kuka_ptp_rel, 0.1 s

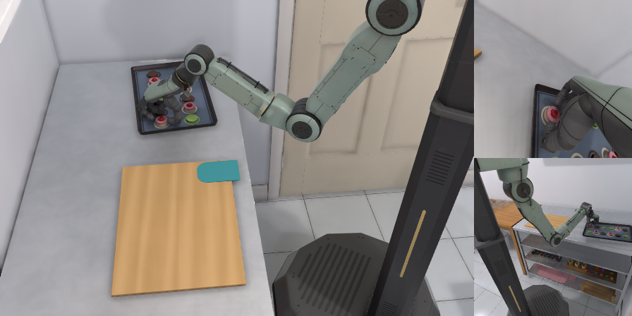R joints -7 19 98 4 -79 -6, 685 106 810, 2 1 -100, 97 23 2, 26, tips 22 24 129, 22 87 131, 8 52 88, -13 49 78. Torso joints 571. Base. Camera -112 1126 1796, 35 -66 -67, -89 -46 0

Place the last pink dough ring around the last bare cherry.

PTP_REL {A1 0.01, A2 0.12, A3 0.30, A4 0.00, A5 -0.42, A6 0.03}
GRIP(25.6)
